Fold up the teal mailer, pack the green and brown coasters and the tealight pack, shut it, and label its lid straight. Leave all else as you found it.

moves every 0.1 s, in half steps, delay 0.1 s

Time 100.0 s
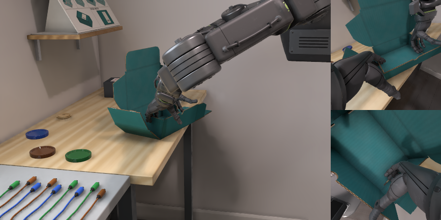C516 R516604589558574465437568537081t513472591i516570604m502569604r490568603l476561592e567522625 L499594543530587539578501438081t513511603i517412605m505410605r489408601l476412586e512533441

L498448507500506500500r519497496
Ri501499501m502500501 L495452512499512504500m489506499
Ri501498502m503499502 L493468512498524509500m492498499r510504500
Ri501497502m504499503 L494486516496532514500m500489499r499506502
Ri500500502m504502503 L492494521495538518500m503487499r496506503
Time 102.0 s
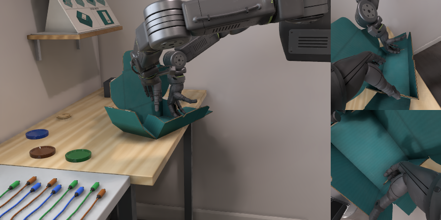C516 R515604590557574464436568537081t513472591i518568606m502569605r490568604l476561592e567522625 L491585557506600506491506401081t513511603i517412605m503410605r490410602l476412586e501516465

Ri499506499m505505502 L494516531494534516500e501512554
Ri498509500m502509501 L495534541496526514500
Ri499511500m499513500 L500562556
L503582560
Ri501503501m495506499 L506590548
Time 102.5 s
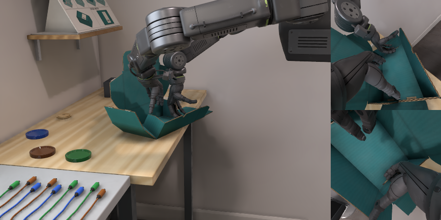C516 R515605590558574465436567538081t513472591i517568605m506566606r491568603l476561592e567522625 L490591565496600502468501405081t513511603i517412605m503410605r490410602l476412586e502521477

Ri502504501m493508498 L506582529
Ri503505502m492510498 L506562513
Ri504508501m491512498 L503546503
Ri504510500m492515500 L500536500
R504510501501494496500i503513499m494516501 L503528497501494502500e506510505
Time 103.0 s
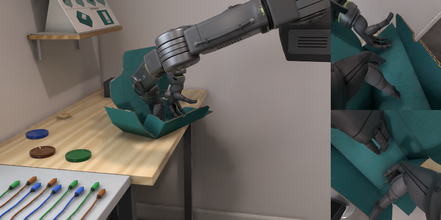C516 R515604590557574465436567538081t513472591i518567606m502568604r490568604l476561592e567522625 L491607572496600502467501405081t513511603i517412605m503410605r490410602l476412586e507533487

R504510501501484496500 L514516490501486502500e493490490
R506510500501474498500 L522514481498476501500
R506510500501470498500i497503499m503500502 L527514478498472499500
R506512500501468498500i495503498m505499502 L531512477498470499500i501499500m502503502
R506512498503466495500i492504497m505499502e485502485 L534512474496470499500t504499501m503505502
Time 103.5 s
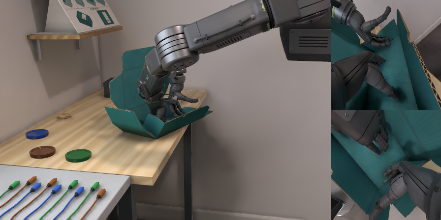C516 R516604591561574471432567530081t513472591i520569606m503570605r490567604l476561592e567522625 L493610570494600503479502402081t509511603i517411604m501406604r490410602l476412586e506530484

R507510494503466495500m502502502e483500484 L537512471495470497500t506499501m504507503e488466493
R506508492500466494500i497505500m498505502e483500484 L539512470496470495500t508499501m504510503e497502474
R504508491500470494500i501502502m494507502 L532512474497474497500t508499501i501502501m504512503e503528462
R504508493500478494500 L522510483498484499500t509499501m505513503
R503508495i503501502m496504500 L512512490i501502501m504514503
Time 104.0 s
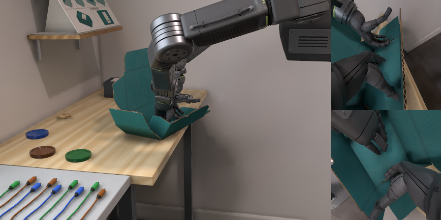C516 R517605591565575485427566515081t513472591i516569604m506567605r491568603l476561592e566521624 L499610566494600502502502400081t510511603i518410604m501404604r490410602l476412586e503525479

Ri504503501m493505499 Lt507498501m504515503
Ri505505501m492507499 Lt507497501
Ri504508500m492509500 Lm503515502
Ri502511499m492511501 Lm503516502
R501500498i500513498m491512501 Lt505496501m503516502
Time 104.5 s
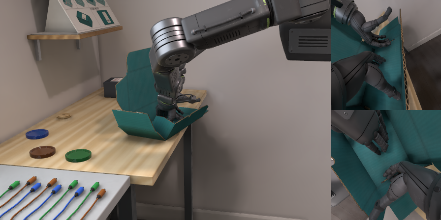C516 R517605591565574487426567511081t513472591i520567606m505568604r491568603l476561592e566521624 L500610565493600502505502400081t513512603i518411604m503406604r490410602l476412586e504527478

R501484498 Lm502516502
R499462498 Lt501493502i500503501m501507501
R498442501i497495501m498495501 Lt499485503i499507502m499505501
R494424502506498500500i497491501m499485500e496452509 L506512492t499480505i499509503m499507502
R491412507505500503500i499492501e496434509 Lt499485504i499505502m499506502
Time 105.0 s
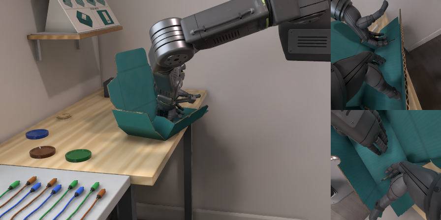C516 R517599591567573487427568511081t513472591i519577605m501578605r490568604l476561592e566519625 L500610565494600502505502400081t514512603i518412605m504408604r490410602l476412586e504527478

R485418513507502509500e503436512 Lt500490503i500503501m500506502
R481442514508508521500e513454517 Lt501495501i501500500m500505501
R477470515511510532500e523472521 Lt501497501
R475488515510512537500e524488520 Lt501498501i500499500m501504502
R473494514511514538500e524496518 Lt501498501
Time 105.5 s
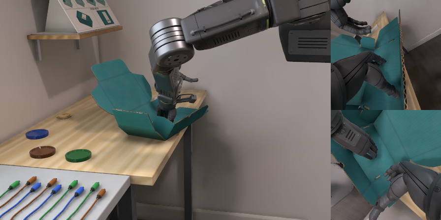C516 R514585593557581490421558517081t513472591i518569606m502564605r491567604l476561592e569507629 L501609565494600501505502400081t512509604i517414605m503408604r490410602l476412586e503527478

R473498514511514538500e523502516
R471498515514514540500 Lm500503501
R471496515514514540500 Lt501499501i500499500
R471498515512514540500
R473500514512514540500 Lt501499500
